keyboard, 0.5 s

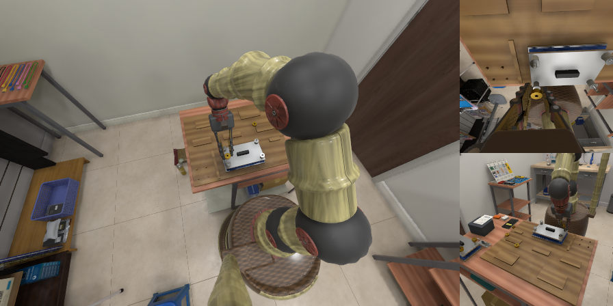R -12 637 343, 13 87 -48, 96 0 26, 25. Camera 756, 0 88 47, 100 0 0

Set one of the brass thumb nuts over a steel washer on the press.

> f1 s1 x6
